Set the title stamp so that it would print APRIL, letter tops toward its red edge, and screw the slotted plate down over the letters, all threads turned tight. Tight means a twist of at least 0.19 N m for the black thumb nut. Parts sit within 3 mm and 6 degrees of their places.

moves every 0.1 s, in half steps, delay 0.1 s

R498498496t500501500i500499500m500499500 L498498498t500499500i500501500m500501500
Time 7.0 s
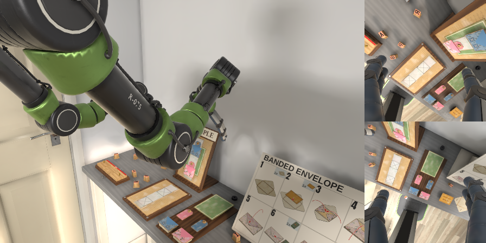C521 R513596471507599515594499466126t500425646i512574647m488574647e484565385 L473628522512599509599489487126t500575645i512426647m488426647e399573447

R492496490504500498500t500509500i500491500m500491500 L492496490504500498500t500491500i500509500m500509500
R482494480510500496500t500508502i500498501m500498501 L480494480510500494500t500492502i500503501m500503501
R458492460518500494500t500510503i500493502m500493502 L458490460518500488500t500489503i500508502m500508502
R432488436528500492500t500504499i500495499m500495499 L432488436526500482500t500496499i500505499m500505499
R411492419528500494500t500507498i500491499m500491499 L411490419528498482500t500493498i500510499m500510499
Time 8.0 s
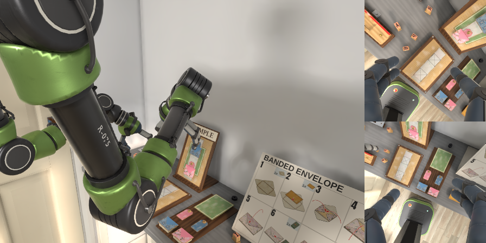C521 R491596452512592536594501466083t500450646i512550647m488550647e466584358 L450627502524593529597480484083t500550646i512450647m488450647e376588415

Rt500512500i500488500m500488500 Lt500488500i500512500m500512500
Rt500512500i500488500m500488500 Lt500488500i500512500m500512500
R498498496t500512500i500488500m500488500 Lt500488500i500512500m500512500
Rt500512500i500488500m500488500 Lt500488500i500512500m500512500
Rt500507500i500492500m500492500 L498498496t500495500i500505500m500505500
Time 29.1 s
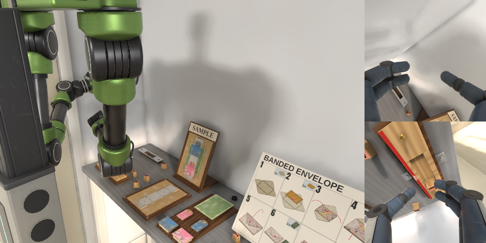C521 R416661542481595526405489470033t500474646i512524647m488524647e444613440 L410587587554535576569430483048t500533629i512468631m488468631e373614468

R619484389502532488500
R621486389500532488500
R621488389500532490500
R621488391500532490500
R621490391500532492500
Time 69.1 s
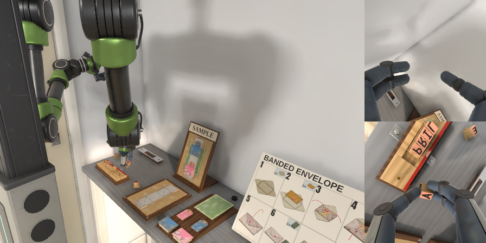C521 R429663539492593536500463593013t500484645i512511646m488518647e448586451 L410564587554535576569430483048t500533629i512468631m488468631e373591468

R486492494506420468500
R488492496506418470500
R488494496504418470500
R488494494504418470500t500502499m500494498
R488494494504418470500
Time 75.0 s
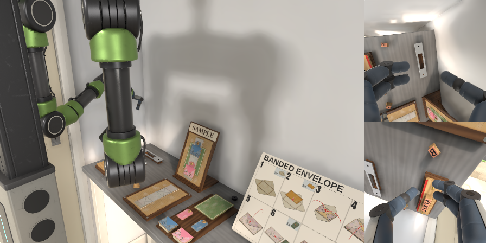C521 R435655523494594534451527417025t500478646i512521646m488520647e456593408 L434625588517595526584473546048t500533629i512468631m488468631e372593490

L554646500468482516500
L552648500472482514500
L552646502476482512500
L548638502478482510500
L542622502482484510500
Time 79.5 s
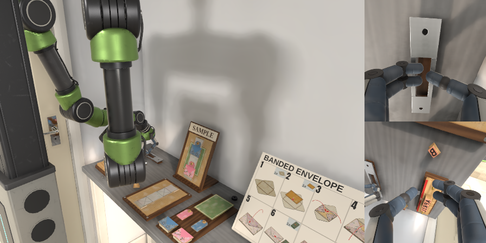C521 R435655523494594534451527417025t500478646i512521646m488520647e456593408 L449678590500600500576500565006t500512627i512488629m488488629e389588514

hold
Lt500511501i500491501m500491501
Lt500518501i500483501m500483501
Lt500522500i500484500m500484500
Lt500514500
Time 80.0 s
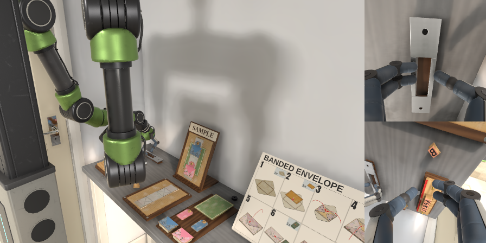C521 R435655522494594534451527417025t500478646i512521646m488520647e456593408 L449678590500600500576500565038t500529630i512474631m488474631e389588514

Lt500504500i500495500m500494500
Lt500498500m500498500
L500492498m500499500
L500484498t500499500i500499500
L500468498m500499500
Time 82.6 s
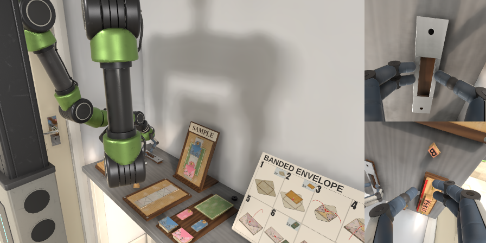C521 R435655522494594534451527417025t500478646i512521646m488520647e456593408 L449678589499600500573500568022t500520630i512481631m488481631e389589513

Lt500496498i500503499m500503499
Lt500494497i500504498m500504498
Li500506498
Li500504499m500504499
Lt500497500i500503500m500503500
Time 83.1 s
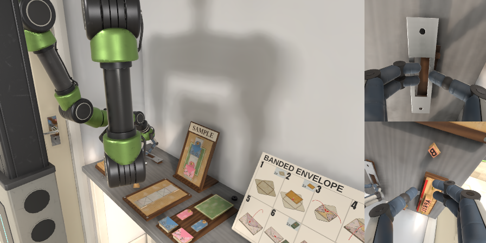C521 R435655523494594534451527417025t500478646i512521646m488520647e456593408 L449678589499600500573500568010t500513627i512486629m488486629e389589513

Lt500501503i500501502m500501502
Lt500502502i500499501m500499501
Lt500499500i500501500m500501500
Lt500502501i500500501m500500501
Li500500501
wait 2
Lt500506502i500496500m500496500
Lt500516501i500487500m500488500
Lt500521501i500483500m500483500
Lt500518500
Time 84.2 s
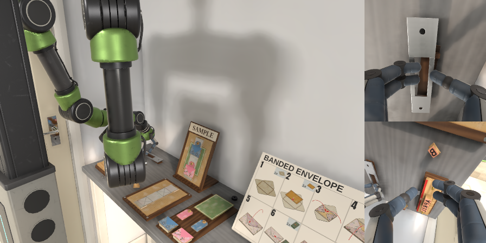C521 R435655522494594534451527417025t500478646i512521646m488520647e456593408 L449678589499600500573500568026t500523630i512480631m488480631e389589513

Lt500507499
Lt500500499
Li500498500
L498488498
L500476498m500499500
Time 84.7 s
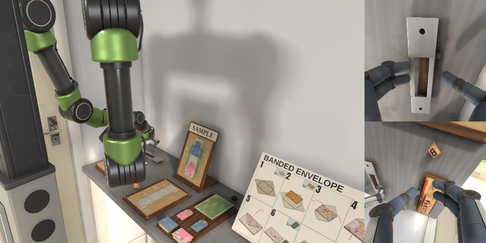C521 R435655523494594534451527417025t500478646i512521646m488520647e456593408 L449678589499600500573500568047t500533629i512469631m488469631e389589513

L500456500
L500446500
L500466498
L498494496
L500508498
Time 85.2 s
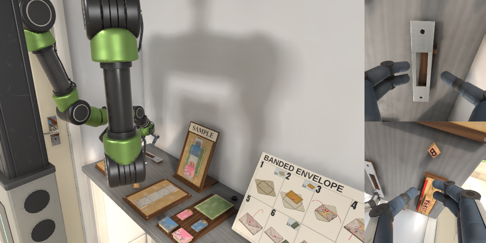C521 R435655522494594534451527417025t500478646i512521646m488520647e456593408 L449671589500600500573500568047t500533629i512469631m488468631e387590511

L500506500
hold
hold
hold
L496510492500494498500
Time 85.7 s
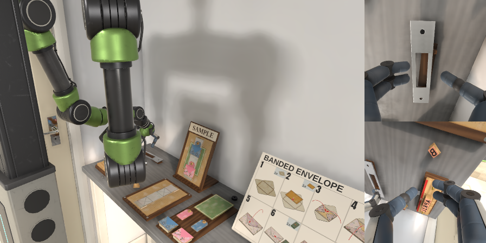C521 R435655523494594534451527417025t500478646i512521646m488520647e456593408 L449672589499600500573500568047t500533629i512469631m488468631e387590511

L492524490500488498500i500501500
L492534490m500501500
L496532494
L498520496
hold
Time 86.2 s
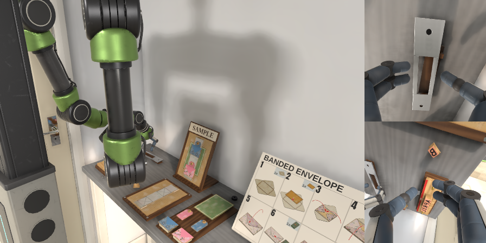C521 R435655523494594534451527417025t500478646i512521646m488520647e456593408 L448678588500600500570500572046t500533629i512469631m488469631e388589511

hold
Lt500496501i500505500m500505500
Lt500488501i500512500m500512500
Lt500488500i500512499m500513499
Lt500487500i500512500m500513500
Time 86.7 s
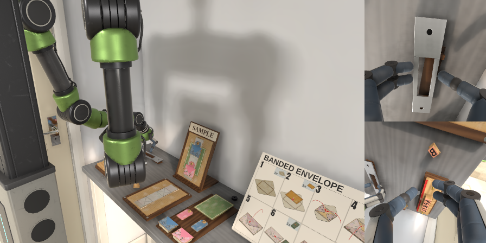C521 R435655522494594534451527417025t500478646i512521646m488520647e456593408 L448678588500600500570500572028t500524630i512478631m488478631e388589511

Lt500498499i500501499m500501499
Lt500496498i500503499m500503499
Lt500494497i500505498m500504498
Lm500506498
Lt500499502i500502501m500502501
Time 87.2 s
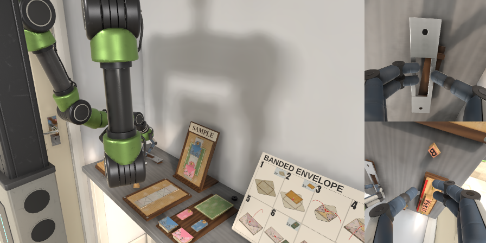C521 R435655523494594534451527417025t500478646i512521646m488520647e456593408 L448678588500600500570500572011t500514627i512486629m488486629e388589511

Lt500501502i500499501m500500501
Lt500499500i500501500m500501500
Lt500499500i500501500m500501500
Lt500498499i500502500m500502500
Lt500496498i500503499m500503499
Lt500500501i500500501m500500501
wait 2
Lm500499500
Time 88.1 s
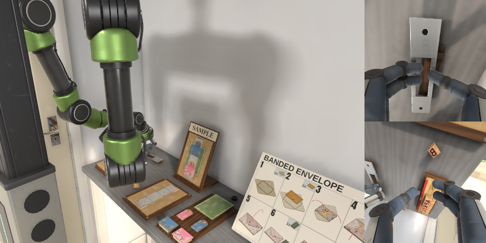C521 R435655523494594534451527417025t500478646i512521646m488520647e456593408 L448678588500600500570500572008t500513629i512487631m488488631e388589511

Lt500505501i500496500m500496500
Lt500516501i500488500m500487500
Lt500520500i500483500m500482500
Lt500523499i500486500
Lt500509500i500491500
Lt500501500
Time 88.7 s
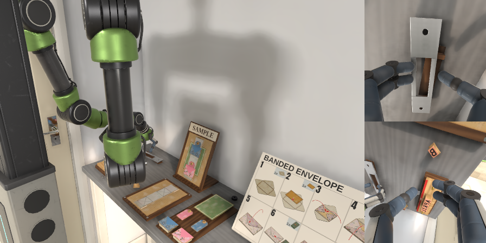C521 R435655523494594534451527417025t500478646i512521646m488520647e456593408 L448678588500600500570500572047t500535629i512472631m488471631e388589511

hold
L500488498t500497500
L500476498t500499500i500499500m500499500
L500456498
L498448498
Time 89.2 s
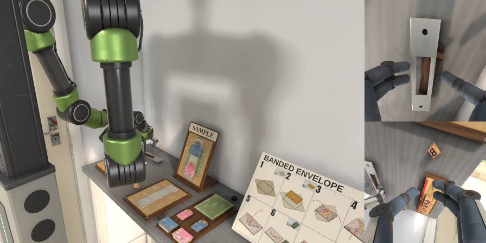C521 R435655523494594534451527417025t500478646i512521646m488520647e456593408 L448676588500600500570500572047t500533630i512469631m488469631e387590510

L500466500
L498494498
L500508498500498500500
hold
hold
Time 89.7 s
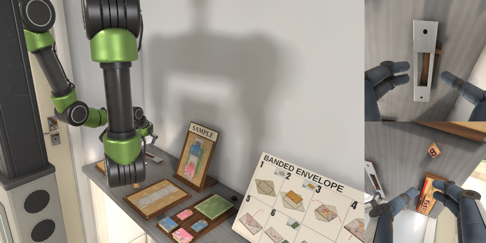C521 R435655522494594534451527417025t500478646i512521646m488520647e456593408 L448672588500600500569500572048t500533630i512468631m488468631e386590509

hold
hold
L496512494500498500500
L494526492500494502500
L494534492t500497499i500501499m500502499
L498530496t500499500i500499500m500501500
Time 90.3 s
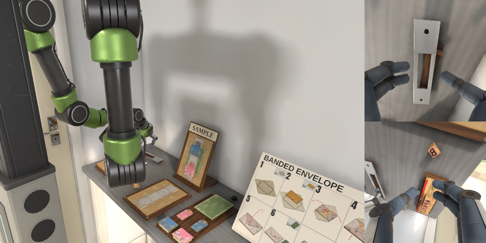C521 R435655522494594534451527417025t500478646i512521646m488520647e456593408 L447675587500600500568500574048t500533630i512468631m488468631e387590510

L500520498i500501500
hold
hold
Lt500496500i500504500m500504500
Lt500488500i500512500m500512500
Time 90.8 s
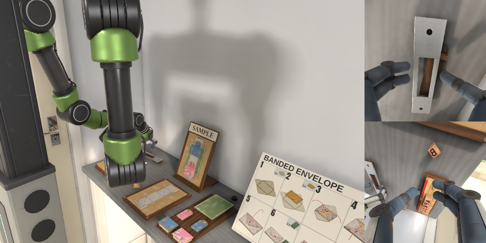C521 R435655523494594534451527417025t500478646i512521646m488520647e456593408 L447678587499600500567501574046t500532629i512469631m488469631e387590510

Lt500488500i500512500m500512500
Lt500488500i500512500m500512500
Lt500499499i500500499m500501499
Lt500498498i500499499m500503498
Lt500496496i500499498m500505496
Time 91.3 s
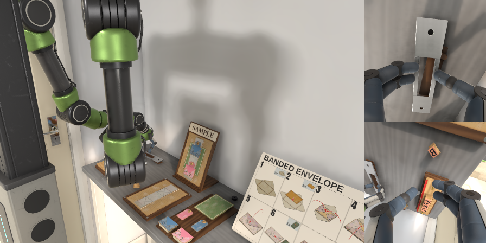C521 R435655522494594534451527417025t500478646i512521646m488520647e456593408 L447678587500600500567500574026t500523630i512481630m488477632e387590510

Lt500495497i500502499
Lt500494497m500506498
Lt500496499i500502500
Lt500497500i500502500m500503500
Lt500497500i500503500
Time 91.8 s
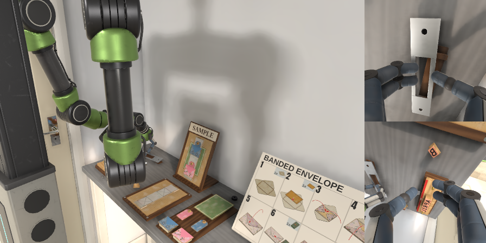C521 R435655523494594534451527417025t500478646i512521646m488520647e456593408 L447678587499600500567500574017t500517627i512482629m488483629e387590510

Lm500502500
Lt500498500i500503500m500502500
Lt500498500m500503500
Lt500498500i500502500
Lt500498500i500502500m500502500
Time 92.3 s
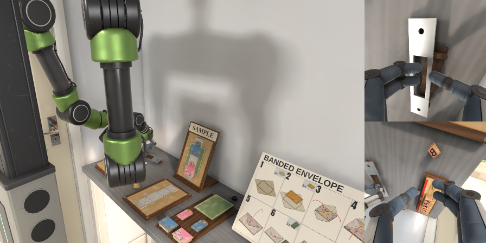C521 R435655523494594534451527417025t500478646i512521646m488520647e456593408 L447678587499600500567500574011t500514627i512486629m488486629e387590510

Lt500501503i500501502m500501502
Lt500501502i500500501m500499501
Lt500506502i500495501m500495501
L500492498
L500484498
